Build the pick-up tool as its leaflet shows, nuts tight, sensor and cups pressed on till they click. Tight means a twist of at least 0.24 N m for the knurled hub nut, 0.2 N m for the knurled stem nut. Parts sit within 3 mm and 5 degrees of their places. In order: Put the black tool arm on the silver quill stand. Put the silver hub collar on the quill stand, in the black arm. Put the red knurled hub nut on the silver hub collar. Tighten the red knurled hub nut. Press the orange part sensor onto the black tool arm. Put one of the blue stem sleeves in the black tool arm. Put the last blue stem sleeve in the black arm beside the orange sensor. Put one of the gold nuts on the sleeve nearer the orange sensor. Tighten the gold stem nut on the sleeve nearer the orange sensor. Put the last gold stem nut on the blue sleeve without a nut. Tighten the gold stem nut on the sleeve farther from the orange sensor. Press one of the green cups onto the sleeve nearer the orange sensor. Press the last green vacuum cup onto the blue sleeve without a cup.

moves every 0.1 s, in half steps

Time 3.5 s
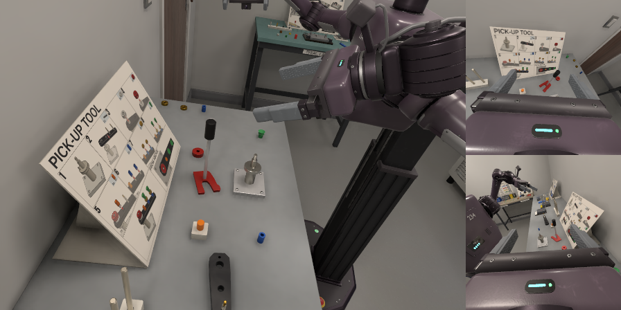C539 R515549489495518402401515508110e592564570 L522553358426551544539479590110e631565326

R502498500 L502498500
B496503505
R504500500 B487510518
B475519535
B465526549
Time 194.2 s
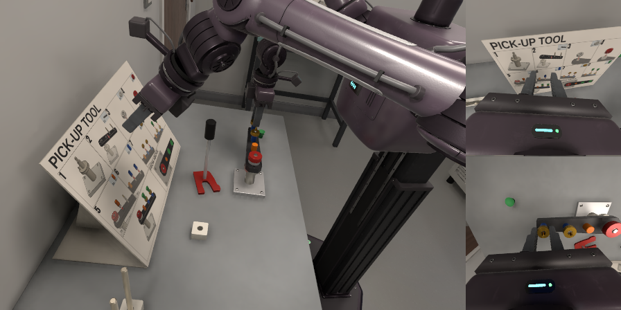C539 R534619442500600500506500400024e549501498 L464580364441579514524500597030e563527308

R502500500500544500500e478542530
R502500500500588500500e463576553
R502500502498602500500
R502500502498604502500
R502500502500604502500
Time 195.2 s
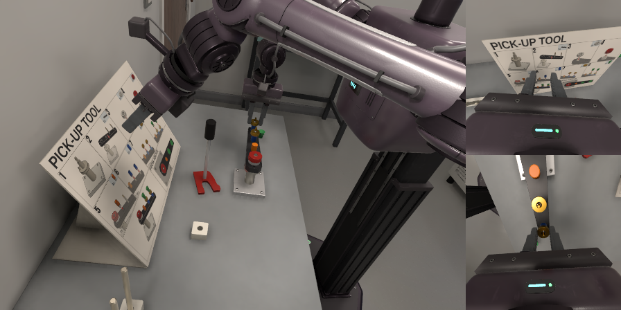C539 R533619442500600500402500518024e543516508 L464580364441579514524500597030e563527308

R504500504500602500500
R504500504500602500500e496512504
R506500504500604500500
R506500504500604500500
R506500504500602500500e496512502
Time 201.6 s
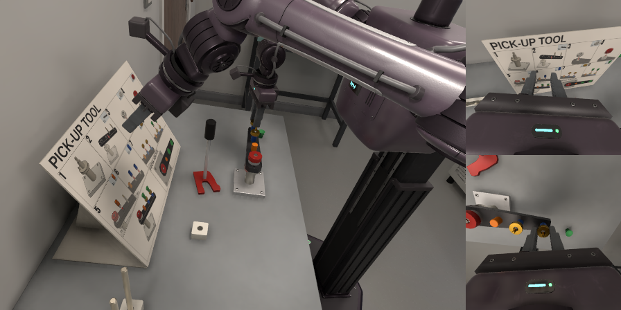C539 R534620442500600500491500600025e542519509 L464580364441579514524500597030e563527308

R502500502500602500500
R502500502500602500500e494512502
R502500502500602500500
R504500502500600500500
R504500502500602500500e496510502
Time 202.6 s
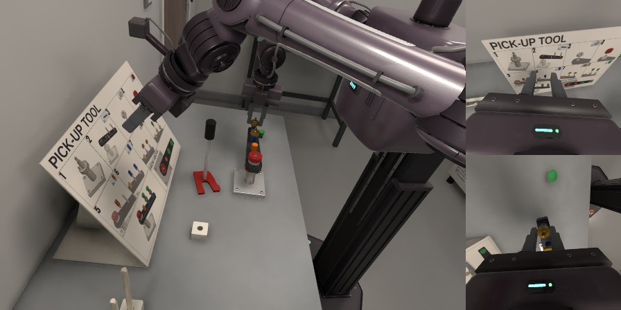C539 R533620442499600500596501472025e540526511 L464580364441579514524500597030e563527308

R504500500500604500500e500486494
R504500500500598500500
R502498500498568500500
R502498500498536500500
R502498500500514500500
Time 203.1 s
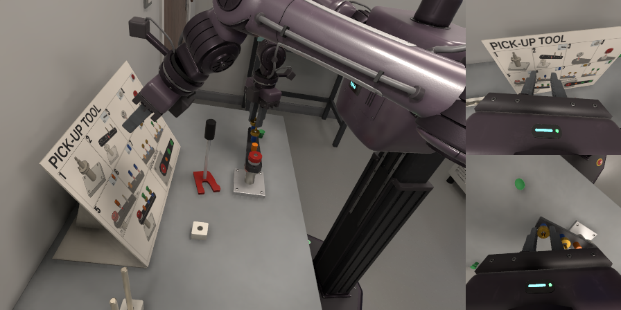C539 R534620442500600500554500416024e541525511 L464580364441579514524500597030e563527308

hold
hold
R500498500500500500515
hold
hold
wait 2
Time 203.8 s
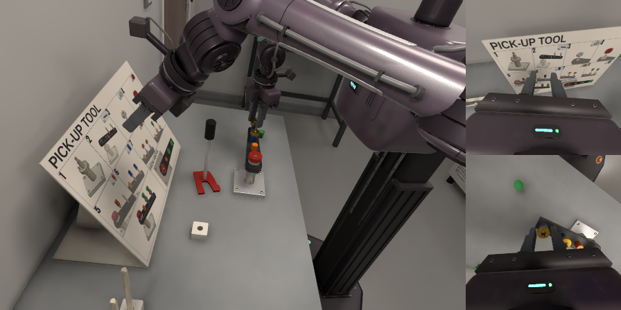C539 R534620442500600500553500415037e541525511 L464579364441579514524500597030e563527308

hold
R504500500
Re500494496
hold
hold
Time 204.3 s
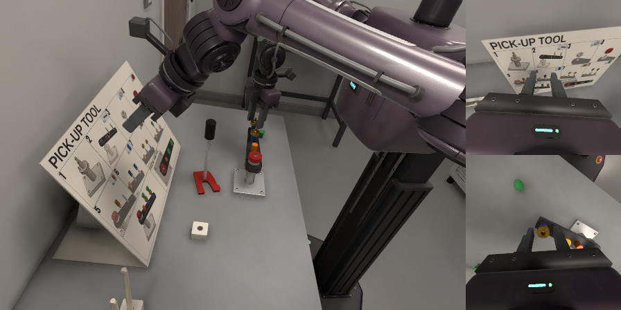C539 R534620442500600500553500415039e541524511 L464580364441579514524500597030e563527308

hold
R502480502500494500500
R498462504502486496500
R484462512506466492500e510462486
R464472523512448488503e504452468
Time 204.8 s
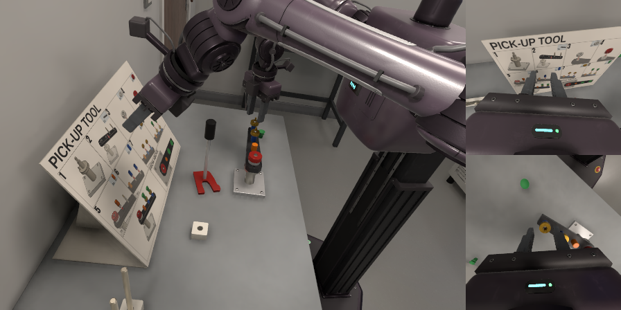C539 R532614444503600502564500423039e543520510 L464579365441579514524500597030e563527308

R440488533516436488500e491466456
R425504539518430488500e481482450
R415516545518432492500e477490446
R413522547518438494500e477494444
R413524549518442498500e477500446
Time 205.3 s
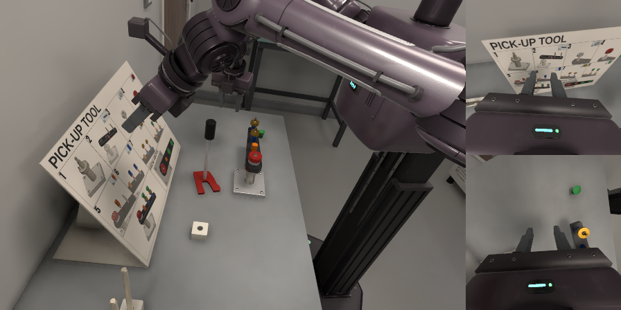C539 R511616454506597522597500475042e539514497 L464580364441579514524500597030e563527308

R411526547516444500500e479504450
R409526545516446502500
R409526545516448504500
R409524545516450504500e480526472
R407524543514454506500e478538484
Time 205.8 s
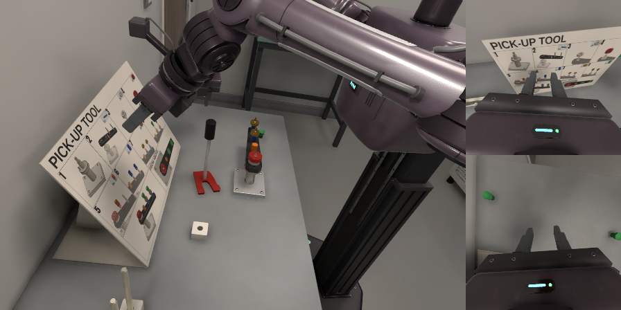C539 R485623467491593536597500525042e534517487 L464580364441579514524500597030e563527308

R407522543514456508500e478548500
R407520543514456508500e480556514
R405518543512458510500e482558518
R405514543512460510500e486558520
R409510543512462512500e490556522
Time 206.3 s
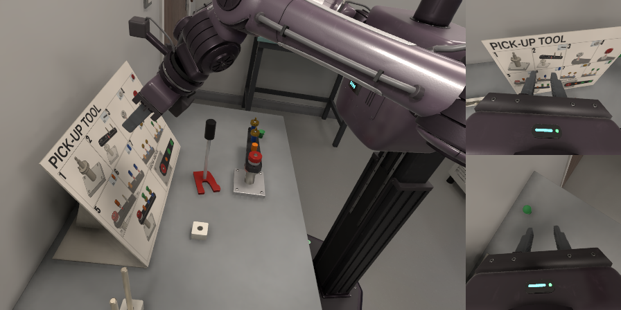C539 R458628478470587540579499561042e529530491 L464579364441579514524500597030e563526308

R413510539512464514500e494554522
R430512531510466514500e498546524
R454516521508470512500e502534524
R476520508504480508500e502532518
R494522502502490506500
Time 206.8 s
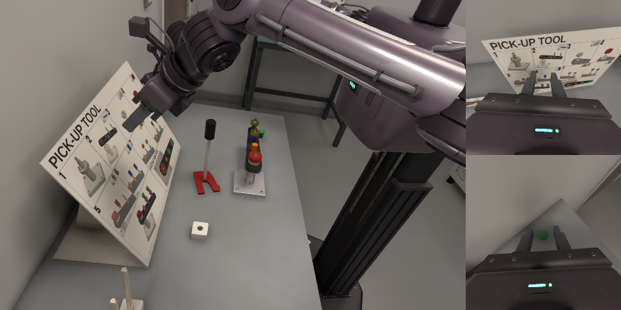C539 R441632486452580536559500581042e529541498 L464579365441579514524500597030e563527308

R502514500500496504500
hold
hold
R502498500
R502502500
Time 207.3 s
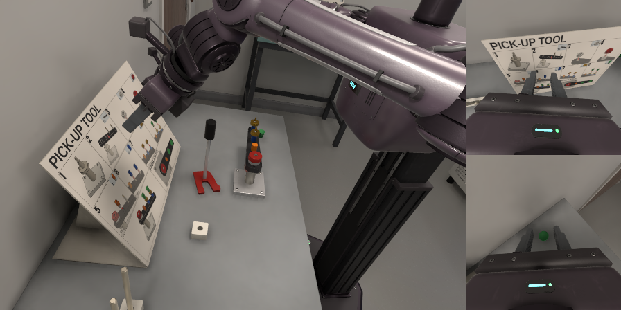C539 R441634486450579535558500582042e530542499 L464580364441579514524500597030e563527308

R502516498e494526494
R502532496e494540494
R502540498
R502536498
R504528500
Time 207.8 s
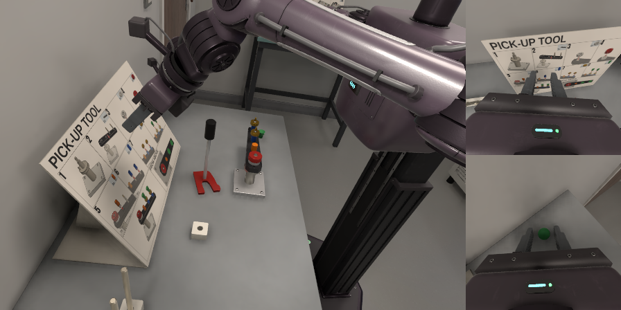C539 R441644485450579535558500582042e529549498 L464580364441579514524500597030e563527308

R504518500
R504508500
hold
hold
R502498500500500500460
R502498500500500500460
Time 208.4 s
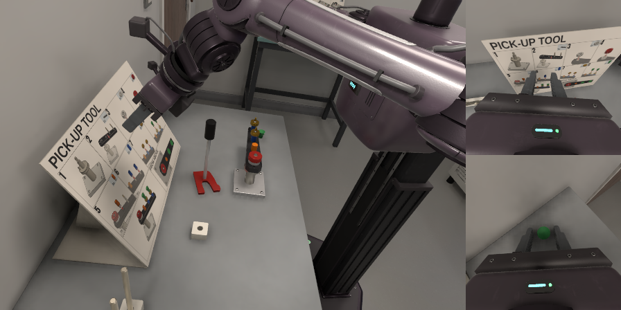C539 R441645485450579535558500582042e529550497 L464580364441579514524500597030e563527308

R502498500500500500460
R504498502502500500462
hold
R502498500500500500500
hold
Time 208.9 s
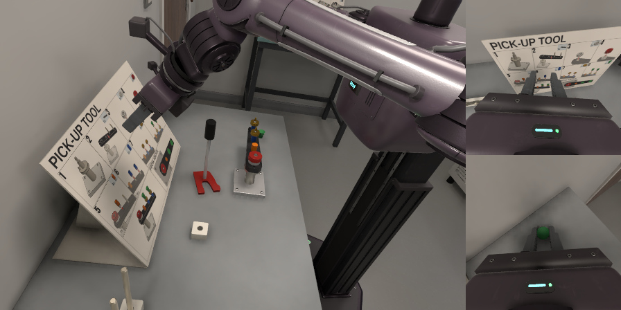C539 R441645485450579535558500582022e529550497 L464580364441579514524500597030e563527308

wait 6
R504496500
hold
hold
hold
R504484500
R504470498
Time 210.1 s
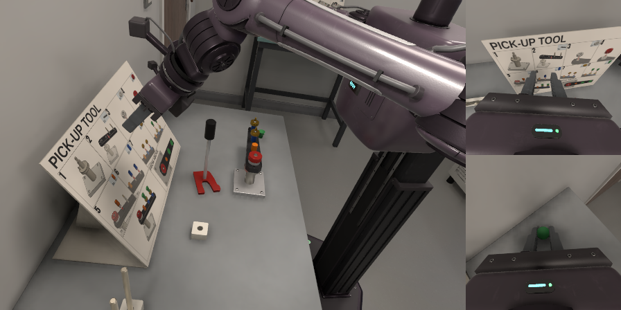C539 R441644485450579535558500582022e529549497 L464580364441579514524500597030e563527308

R508470488500498500500
R516478478500496500500
R522480468
R524478468500498500500
R520478478
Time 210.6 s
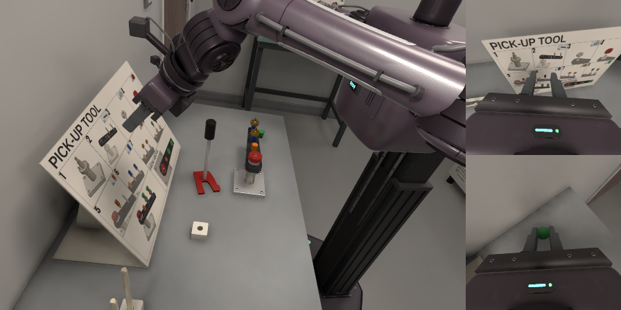C539 R445638479449579534556500583022e529545499 L464580364441579514524500597030e563527308

R514480490
R508488498
hold
hold
hold
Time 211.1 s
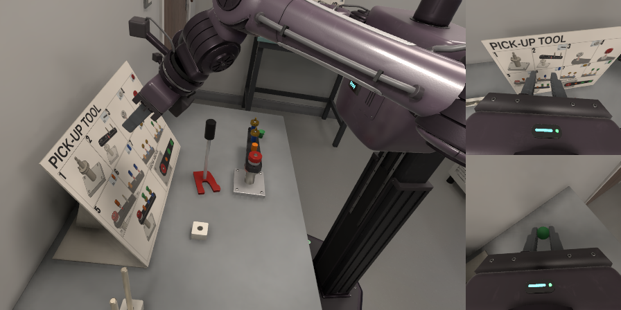C539 R446635477449579534556500583022e530544499 L464580364441579514524500597030e563527308

B499499499
B493495490
B482486474
B471477457
B461471445
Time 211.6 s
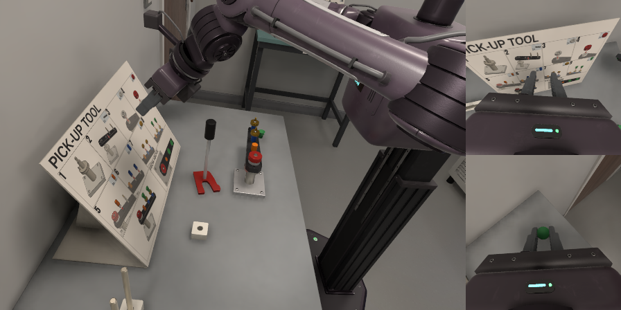C539 R461635501453579539563499577022e543544513 L468580387443579520533500594030e562526319

B456468438
B456468438
B460471444
B468477455
B480485470
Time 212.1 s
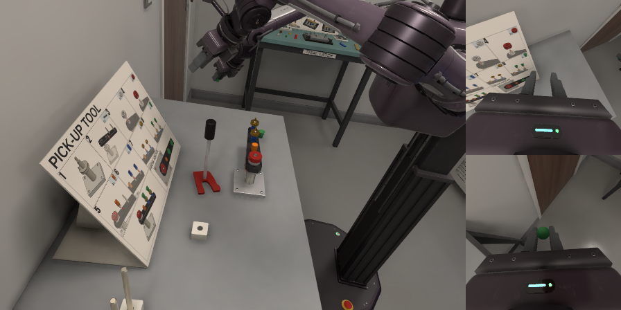C539 R503635551461579547578501563022e586544545 L487579438447579531552501586030e563527352

B492494488
hold
hold
hold
hold
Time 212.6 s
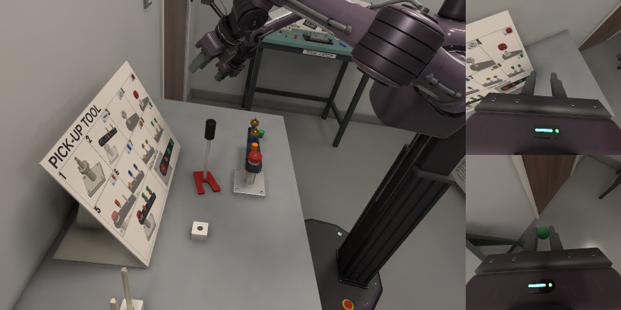C539 R504635552462579548578500562022e590544547 L486580439448580532552500585030e563527355

hold
hold
hold
hold
hold
